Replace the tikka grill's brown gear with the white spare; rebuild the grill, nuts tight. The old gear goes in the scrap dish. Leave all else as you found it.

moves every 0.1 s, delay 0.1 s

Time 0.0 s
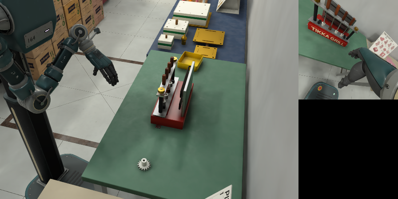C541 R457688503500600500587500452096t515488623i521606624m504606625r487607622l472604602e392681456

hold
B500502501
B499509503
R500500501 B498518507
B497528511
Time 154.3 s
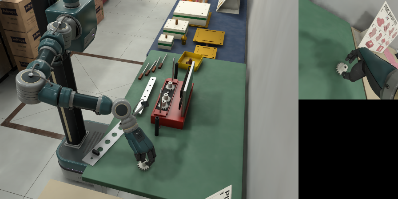C541 R501722416500600499569499428037t515520625i524572625m506572625r490540566l478539559e402652441

R499511501t500505500i500495500m500495500
Rt500505500i500495500m500495500
R499499502t500505500i500495500m500495500
Rt500505500i500495500m500495500
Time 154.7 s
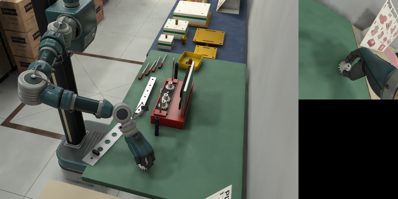C541 R501726416501600498568498427025t515526625i524566625m506566625r490540566l478539559e403653441

Rt500505500i500495500m500495500
Rt500505500i500495500m500495500
Rt500505500i500495500m500495500
Rt500500499i500495500m500500499
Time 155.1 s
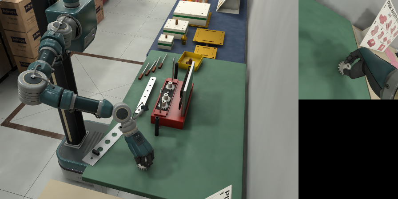C541 R501726416501600498568498427015t515531625i524560625m506561626r490540566l478539559e403653441

Rt500503499i500498500m500498499
R499500501500501500500t500508498i499498499m500496498r500500499
Rt501513497i499497498m500494498r500500497l501501498
R500498502500499500500t501512497
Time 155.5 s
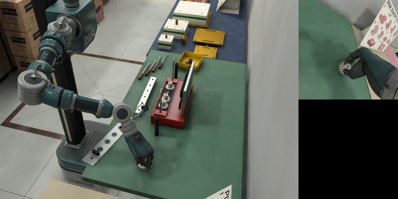C541 R501726416501600498568498427013t515531625i524558626m506561625r490540566l478539559e403653441

R499489505r500500497l501501497
R497479510t501510497r500500497
R493478528500501500500l500500498
R490483548500502500500r500500497l500500498
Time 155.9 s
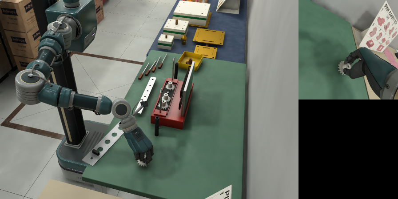C541 R500720419501600498568498427013t515532625i524559625m506561626r490541562l479540556e402652441

R487488560t501511497i499496499m500493498l500500498
R487490563500502500500t501512497i499495499r500500497l500501498
R489491564t501513496m500492497l500501498e506498499
R493491565501502501500r500501497l500501498e515499498
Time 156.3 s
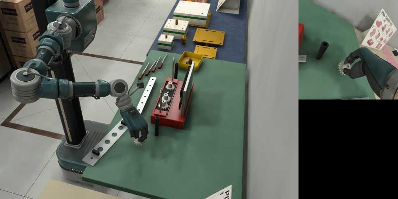C541 R495715447501600498566498425012t515532625i524559626m507561626r491540559l479541553e399651441

R498490565501502501500l500501498e527501498
R501491565500502501500e537503499
R506491565500502500500r499501499e548505502
R510491565e557505506
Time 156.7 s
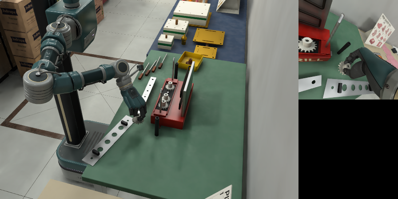C541 R495711473501600498564498423012t515533624i524559626m507561626r490541557l478541551e414652441

R514492564500502501500e565505511
R517491563500502501500e570504519
R519491562e569503526
R521492561501502500500e568491533
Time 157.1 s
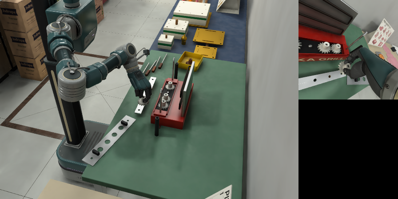C541 R502708499500600498562499422012t515533624i524559626m507561626r490542556l478542551e444654449

R529492555e564475538
R539492546500502500500e555467541
R548494524500502500500e536478531
R551498503500502500500e519494518
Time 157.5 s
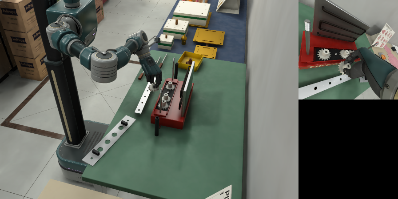C541 R515706517500600499560499420012t515533624i524559626m507561626r490542556l478542551e463646461

R539505492e509502509
R523510493
R509509497
R502503500500500499500
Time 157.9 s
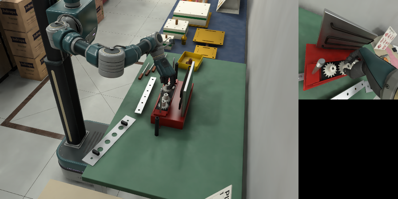C541 R529708515500600499559499419012t515533624i524559626m507561626r490542556l478542551e469645467

hold
hold
R500503499500501499500
R500507498500502498500
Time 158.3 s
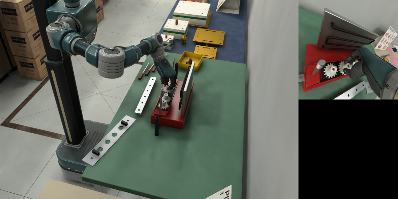C541 R529709514501600499558499419012t515533624i524559626m507561626r490542556l478542551e469645467

R500509499
R499508500
R499508501
R499508501
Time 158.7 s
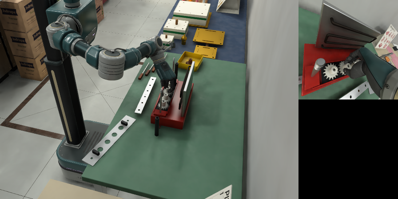C541 R530712514502600499557498418012t515533624i524559626m507561626r490542556l478542551e469648467

R500507501
R499506501
R499506501
hold
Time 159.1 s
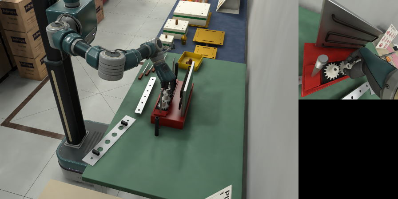C541 R530714514503600499557498418012t516532624i524558625m507560625r490542556l478542551e469648467

hold
hold
R499505501500501500500t500507498i500498499m499496498
Rt500501500i500501500m500499500
R498504501t500499500m500501500
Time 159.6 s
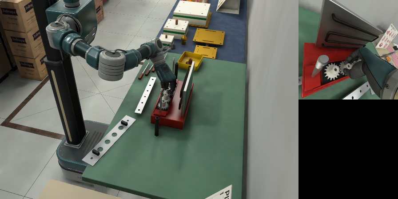C541 R530714514503600499557497418012t516531624i524558625m506560625r490542556l478542551e470649468

Rt500499500i500502500m501502500
R498501501500499500500t500498500i500503500m500502500
Rt500497500i500503500m500503500
Rt499491500i500510500m500508500r500499504l500499501
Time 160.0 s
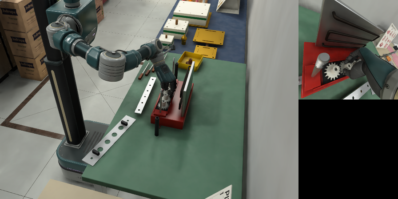C541 R530715514503600499557498418016t516530624i524561625m507562625r490542556l478542551e470649467

R499498501t499484499i500514500m500513500l501498505
R499487502t498477499i500518500m500516500r500497504l500499504
R497474500499501500500t499478499i500518500m499517500r500499505l500499502
R485472490500506498500t500487500i500515500m499514500r500500504l500500502
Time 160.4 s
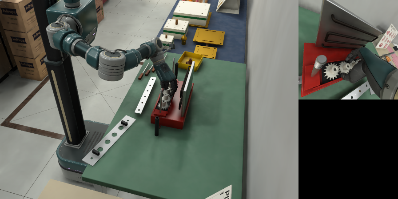C541 R529710514503600499557498418058t515508624i524581625m507581625r490539562l478540555e469646467

R469480478501511497500t500496501r500501504
R456493467501516496500m500504500r500500502
R450503463501518496500r500500502l500500502
R447509462502519497500t500501500
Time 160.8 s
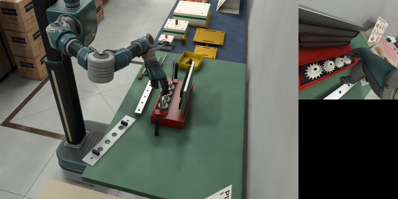C541 R516705503507600499542496409071t515503625i524589625m506589625r490540565l478540557e461645459

R447510462502519497500
R447510461502519496500l501500501
R447510460502519496500
R449510459502519497500
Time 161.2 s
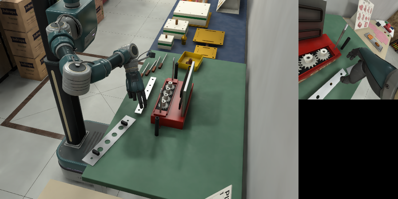C541 R492710484514599500512499401070t515504625i524589625m506589625r490540566l479540559e434649445

R451511458502519497500
R453510456502519496500l500499501
R454510455502519496500
R456510453502519496500
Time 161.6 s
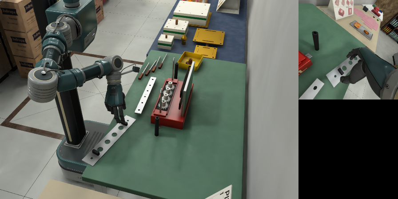C541 R474714468519598500488502401070t515504625i524589625m506589625r490540566l479539559e412651441

R458511451501519497500
R460511450501519497500
R461511450502519496500e444497517
R462510451502518496500
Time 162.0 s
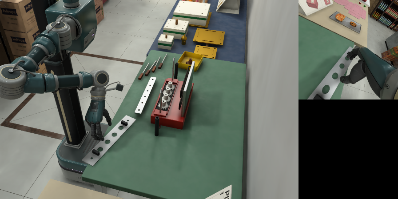C541 R457719447524597497462506408070t515504625i524589625m506589625r490540566l479539560e385649443

R464509454501517496500
R472506464501514497500
R482504476501510498500
R492502489
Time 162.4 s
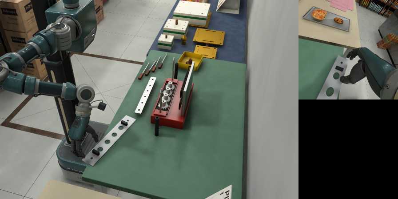C541 R444722429528596494443511419070t515504625i524589625m506589625r490540566l479539560e368648450

R497501497
hold
hold
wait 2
Re499506500
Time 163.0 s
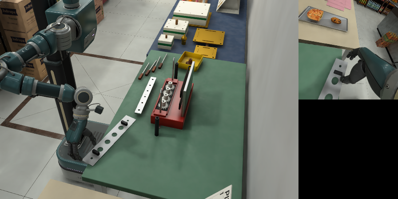C541 R443723427528596493441512420070t515504625i524589625m506589625r490540566l479539560e367647451

R501499502e499506500
Re499504499
hold
hold
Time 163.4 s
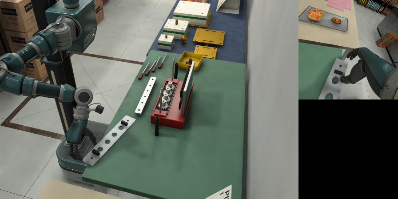C541 R443723427528596493441512420070t515504625i524589625m506589625r490540566l479539560e366649451

hold
R503509499
R506517498
R507518498
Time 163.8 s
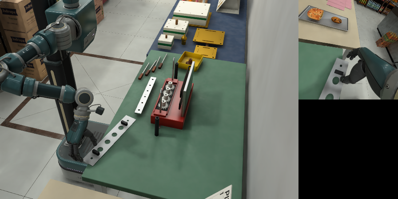C541 R444727427528596493441512420070t515504625i524589625m506589625r490540566l479539560e369649450

R504513499
R502507501
hold
hold
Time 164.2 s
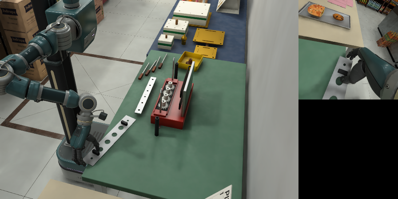C541 R446730426528596493441512420070t515504625i524589625m506589625r490540566l479539560e372649448

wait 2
Rt500502500i500497500m500497500
R500499501500501500500t500504500i500495500m500495500
Rt500504500i500495500m500495500
R500499501500499500500t500504500i500495500m500495500
Rt500504500i500495500m500501500
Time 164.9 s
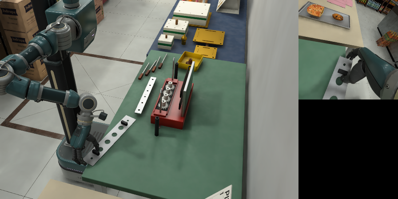C541 R446730426528596493440512421063t515507625i524585625m506586625r490540566l479539560e372649448

Rt500504500i500495500m500501500
Rt500501500i500499500m500499500
Rt501521498i499490499m500488498r500500498l500501498
Rt503541490i498479497m500478495r500500497l501500497
Rt505554480i497471493m499472491r500500497l501500497
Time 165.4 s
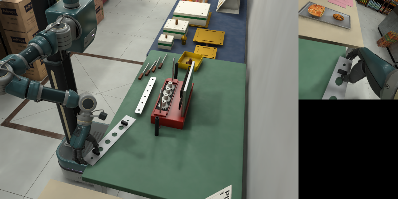C541 R446730426528596493441512420057t515511625i524582625m506584625r490540565l478539559e372649448

Rr500500497l501501497
Rt506555478i497469492m499470490r500500497l501501497
R499501501i498472494r500500497
R499501501501500499500t508554477i498475494m500469490r500500497l500500498
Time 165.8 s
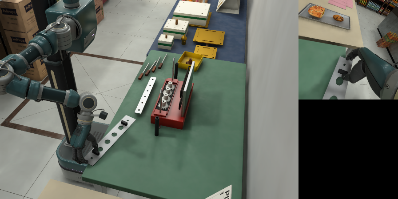C541 R446730426527596492441510420052t513513625i523577624m506583625r490540561l479540555e372649448

R499501501501500498500
R499500501501500497500i497475494r500501497l500500498
R499499501501500496500
R499497501501500495500
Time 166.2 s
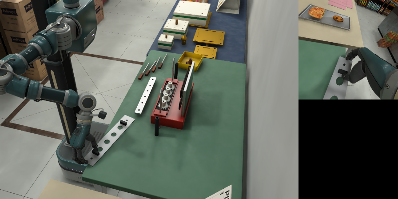C541 R446730426529595491441510420052t514513625i524577625m508584625r490540558l479540553e371649448

R499495501501500495500r500501499l500501499
R500493502501500496500
R500489502e489501505
R500487502502500498500t509553477i497474493r499501499l500501499e489502505
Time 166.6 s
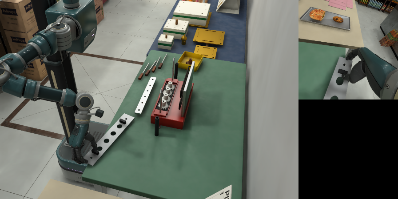C541 R446728426534594490442512420052t514514625i524577625m508584625r490541557l478541552e369648450

R499489501e491501504
Re496500503
hold
R500499502502500498500
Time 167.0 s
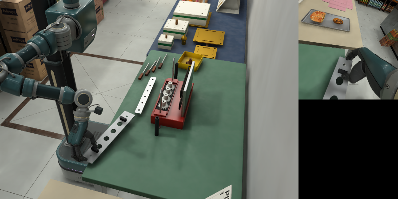C541 R445725426534594491442513420052t514514625i524577625m508584625r490542556l478542551e366649451

hold
hold
R500488502501500499500
R501477503500501499500
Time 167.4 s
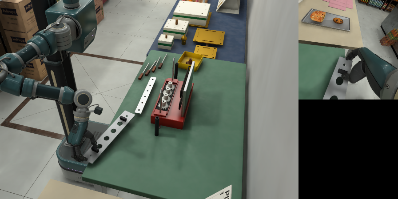C541 R445725426535593491442514420052t514514625i524577625m508584625r490542556l478542551e366649451

R506467507499501500500
R512462511499500500500
R522462517500498499500
R528465522501496499500t509553477m497468489r500501499
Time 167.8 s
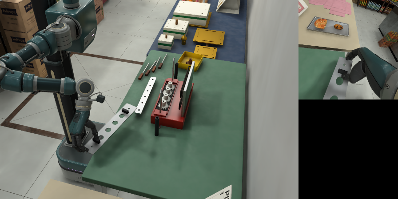C541 R449712429534593488441511420052t514514624i524577625m508584625r490542556l478542551e366648451

R531466524501496499500
R532466524501496499500
R531467525501496499500
R531468525501496499500
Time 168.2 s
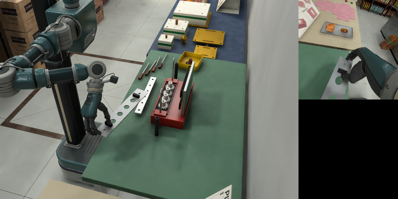C541 R463696440534593490447510416052t516514625i523578625m505584625r490543556l478542551e382649444

R532469526501496499500
R533470526501496499500e544492493
R534473527501496499500
R535476528501496499500
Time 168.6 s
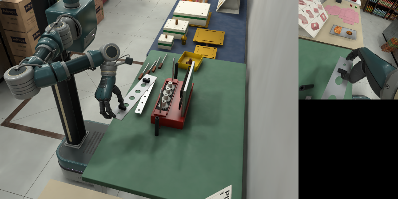C541 R476685449534594491451509413052t516514625i523578625m505584625r490543556l478542551e396647441

R536479529502496499500e545474503
R537481529501496499500e545467507
R538483531501496499500e545465511
R539488532502495499500t506553477m500469490e543466515
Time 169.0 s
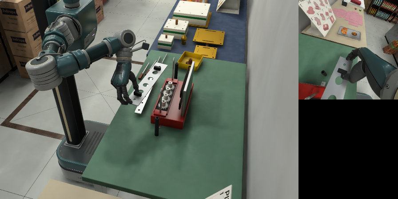C541 R491678461534594492456508411052t516514625i523578625m505584625r490543556l478542551e417638442

R539492531502495499500e540464519
R538493530501496498500e538463523
R535493529501497498500e535466525
R530494525502497499500e530477523
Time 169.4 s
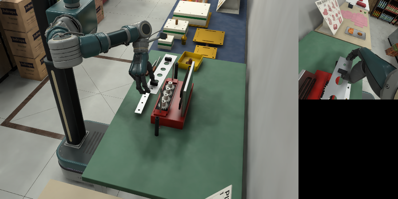C541 R510675475534594494462508408052t515514625i523578625m505584625r490543556l478542551e439619452

R521499518502497499500
R512504510
R504503504
Rt506553478
